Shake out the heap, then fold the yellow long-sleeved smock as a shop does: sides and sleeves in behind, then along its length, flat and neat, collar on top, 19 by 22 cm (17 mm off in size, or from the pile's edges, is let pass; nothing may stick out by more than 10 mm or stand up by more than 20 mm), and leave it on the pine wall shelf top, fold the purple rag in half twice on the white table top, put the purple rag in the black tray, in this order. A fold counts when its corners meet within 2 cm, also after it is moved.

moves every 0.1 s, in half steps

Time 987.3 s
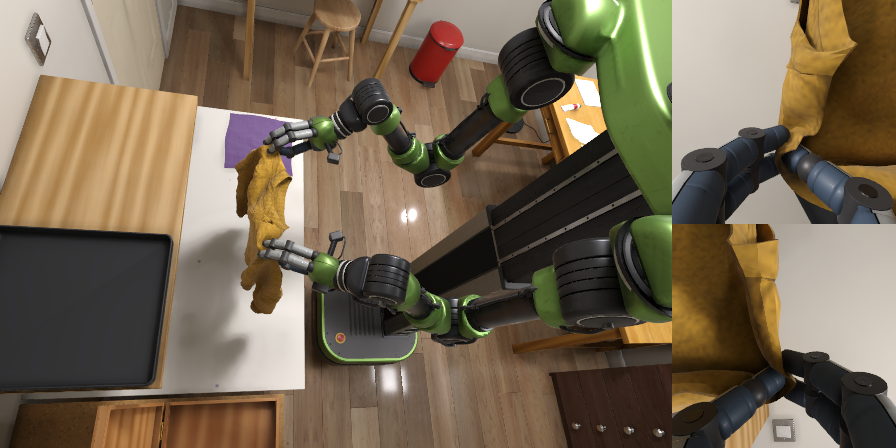C562 R517680375408512464487401500000t500493645i512504647m488504647e630713401 L518680315406513531514599500000t500505646i512496647m488494647e632713292

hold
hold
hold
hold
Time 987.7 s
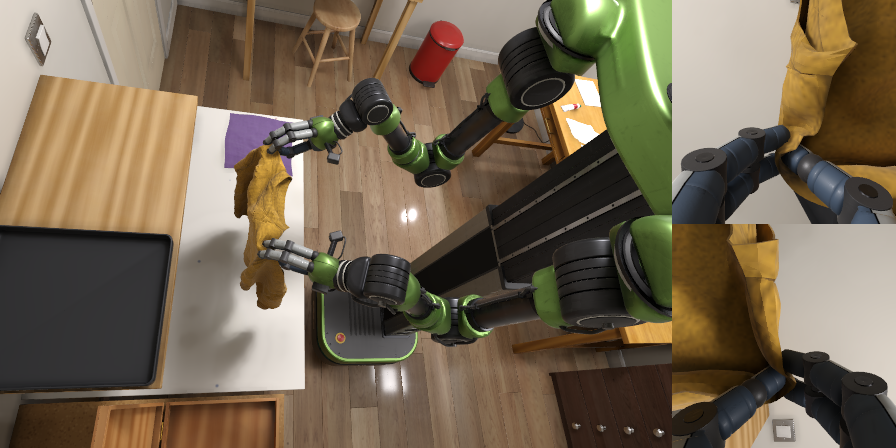C562 R517680375408512464487401500000t500493645i512504647m488504647e630713401 L518680315406513531514599500000t500505646i512496647m488494647e632713292

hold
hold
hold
R505490503501502504500 L506488498499496504500
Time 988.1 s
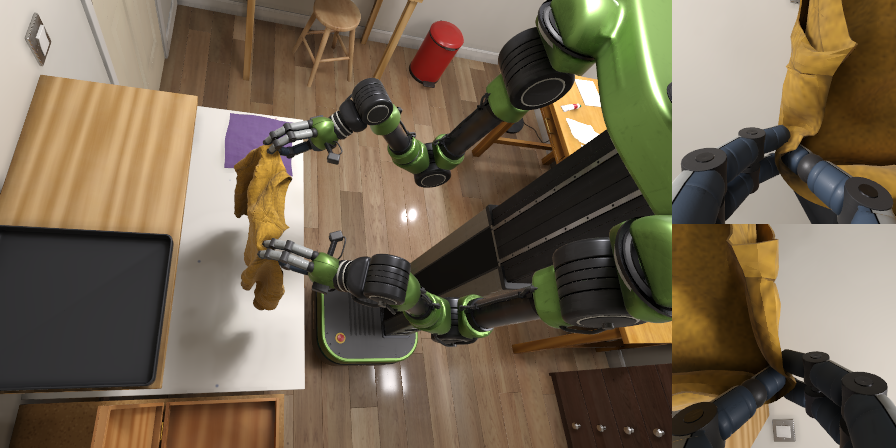C562 R517680375408512464487401500000t500493645i512504647m488504647e630713401 L518680315406513531514599500000t500505646i512496647m488494647e632713292

R508480506500506506500 L512476497498494509500
R514464506 L517462495498494509500
R518454505 L519454495499496504500
R516462504 L515462496
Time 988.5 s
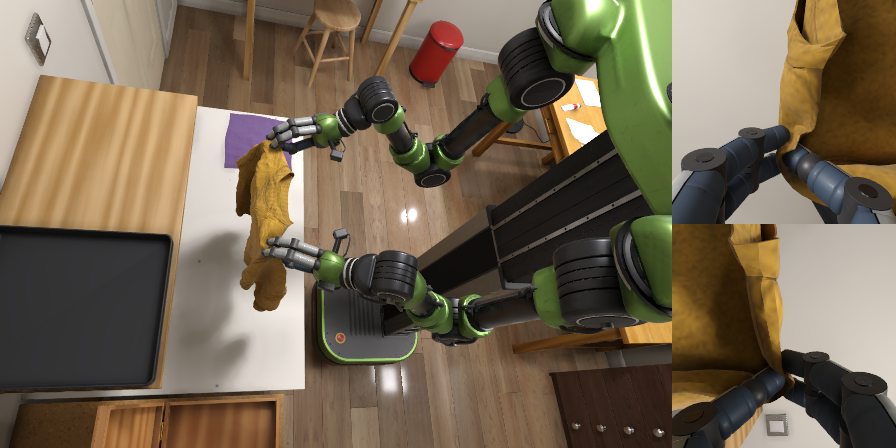C562 R518675376407510466489401500000t500493645i512504647m488504647e629713400 L520675315405510528511599500000t500505646i512496647m488494647e632713292

R502492501 L501492498
R465576499500500494500 L464576498500500494500
R433652498501500487500 L432652496500500485500
R437646499501500487500 L439646496
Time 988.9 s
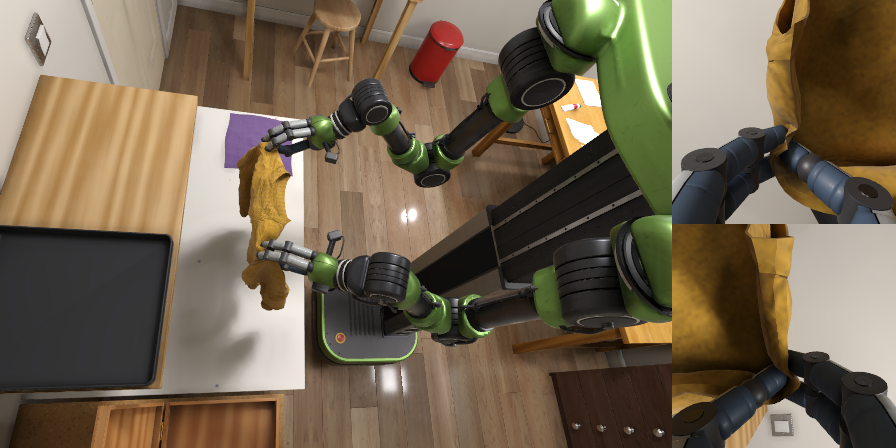C562 R514683376407513466486401500000t500493645i512504647m488504647e630713401 L516683314405513528514599500000t500505646i512496647m488494647e633713292

R471578500 L472576497
R532450502501500504500 L532450502499500504500
R580354503501500512500 L580354503499500513500
R582352502499500513500 L582354502499500513500
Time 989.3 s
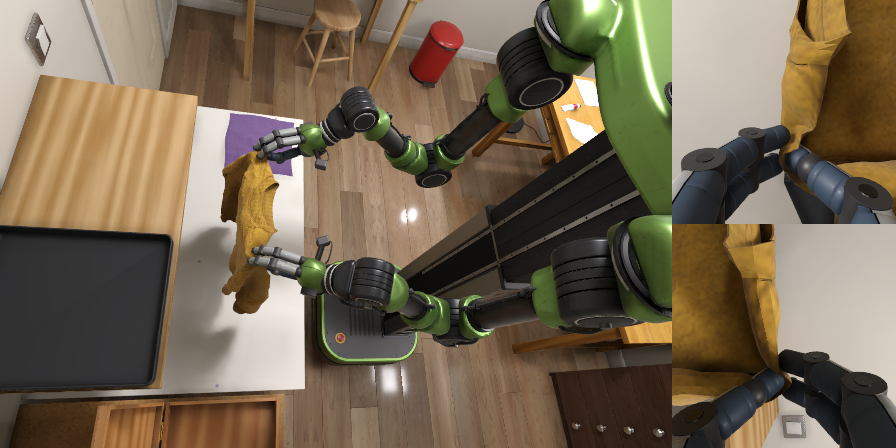C562 R514684376407513466486401500000t500493645i512504647m488504647e631713401 L516684314405513528514599500000t500505646i512496647m488494647e634713292

R548422501 L548422501
R481550499501500496500 L481550499501500496500
R431644498501500487500 L431644496501500487500
R433646498501500487500 L432646496501500487500
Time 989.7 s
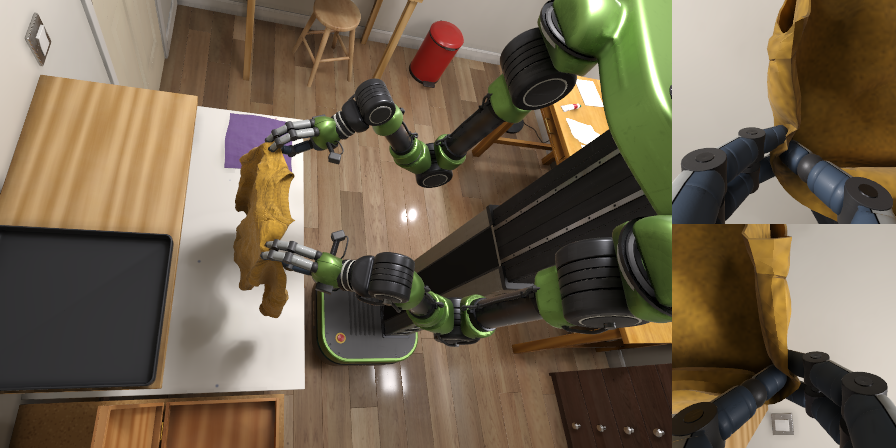C562 R515683376407513466486401500000t500493645i512504647m488504647e631713401 L517683314405513528514599500000t500505646i512496647m488494647e634713292

R466586499 L466586497
R515502500 L515502500
R549444503 L550444501
R554430502 L554430502
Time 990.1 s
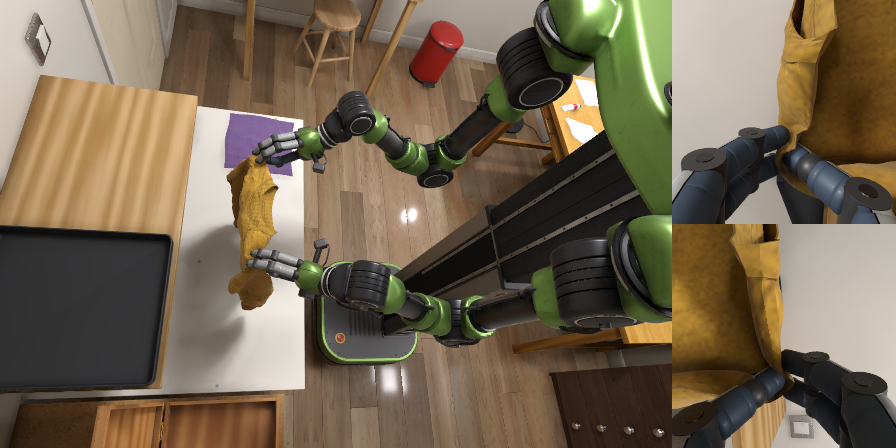C562 R513691376407516466483401500000t500493645i512504647m488504647e633713401 L515690314405516528517599500000t500505646i512496647m488494647e636713292

R540444501 L540446501
R519470501 L519470501
hold
hold
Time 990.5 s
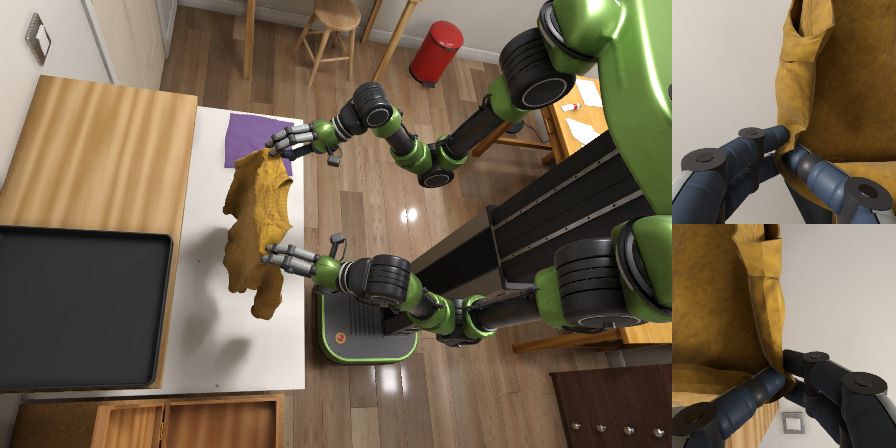C562 R518684377407516466483402500000t500493645i512504647m488504647e632713401 L520684314405516528517599500000t500505646i512496647m488494647e635713292

hold
hold
hold
hold
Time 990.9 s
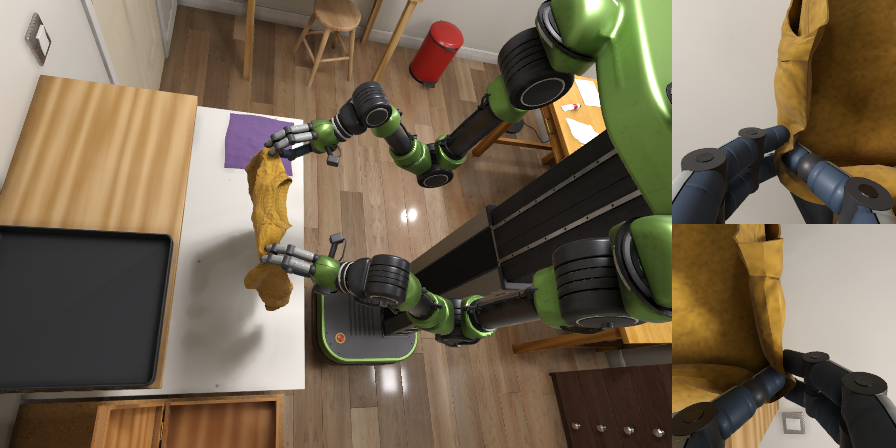C562 R518684377407516466483402500000t500493645i512504647m488504647e632713401 L520683314405516528517599500000t500505646i512496647m488494647e635713292

R502498499
L499498498
hold
hold
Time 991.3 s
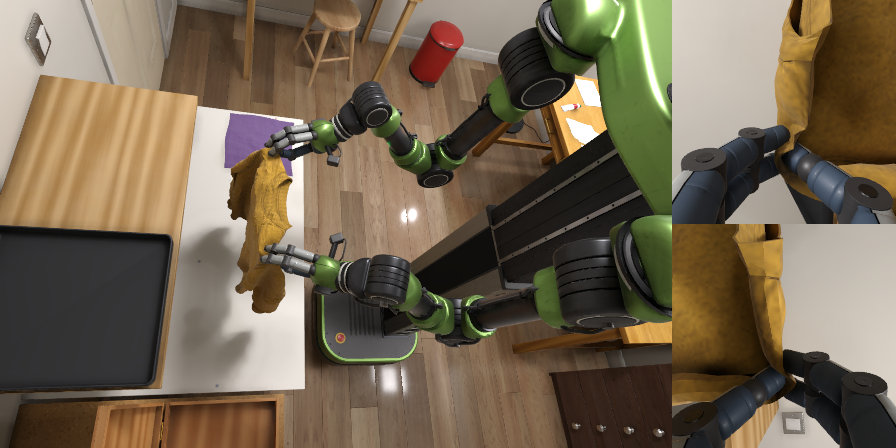C562 R517684376407516466483402500000t500493645i512504647m488504647e632713401 L520683314405516528517599500000t500505646i512496647m488494647e635713292

L504498499
hold
hold
hold
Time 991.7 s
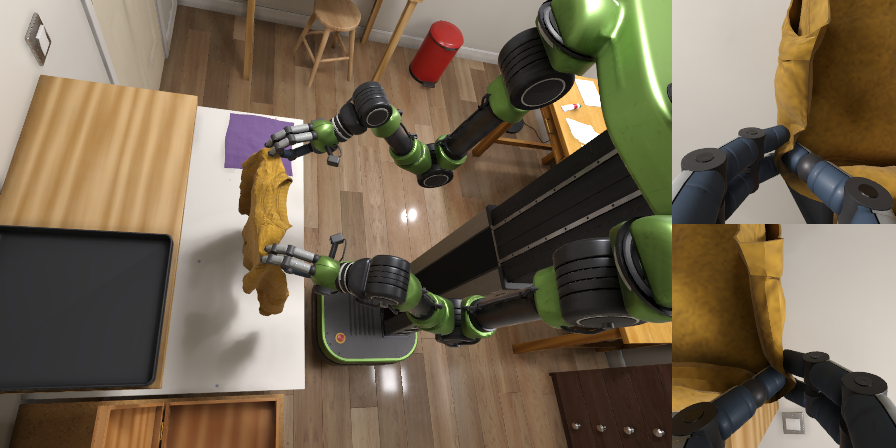C562 R518684376407516466483401500000t500493645i512504647m488504647e632713401 L520683314405516528517599500000t500505646i512496647m488494647e635713292

hold
hold
hold
hold
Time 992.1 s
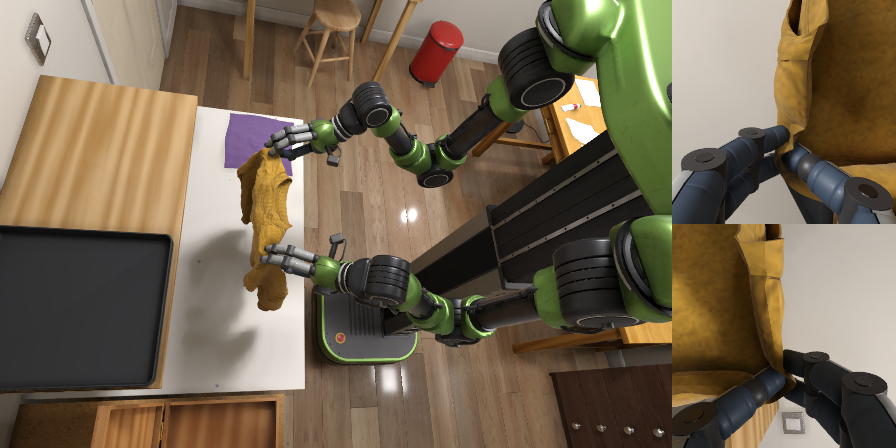C562 R518684376407516466483402500000t500493645i512504647m488504647e632713401 L520683314405516528517599500000t500505646i512496647m488494647e635713292

hold
hold
hold
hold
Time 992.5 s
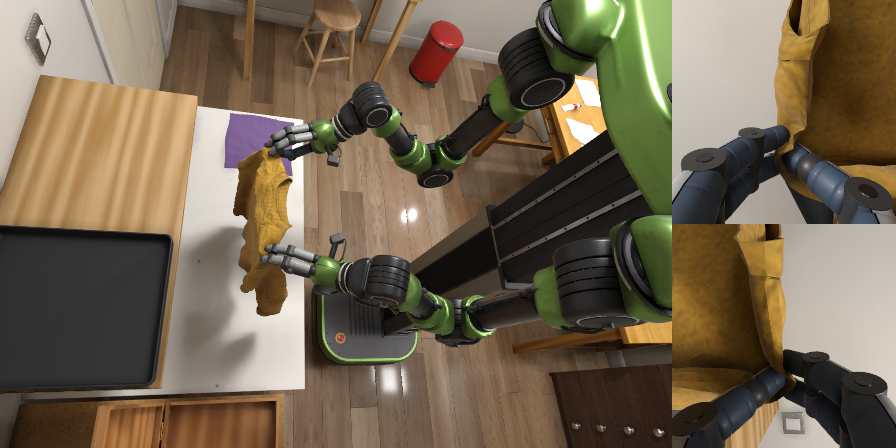C562 R518684376407516466483401500000t500493645i512504647m488504647e632713401 L520683314405516528517599500000t500505646i512496647m488494647e635713292

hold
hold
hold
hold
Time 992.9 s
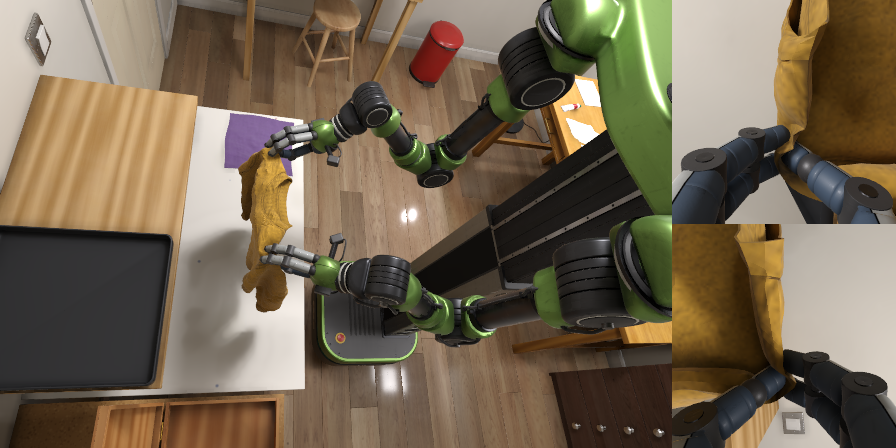C562 R518684376407516466483402500000t500493645i512504647m488504647e632713401 L520683314405516528517599500000t500505646i512496647m488494647e635713292

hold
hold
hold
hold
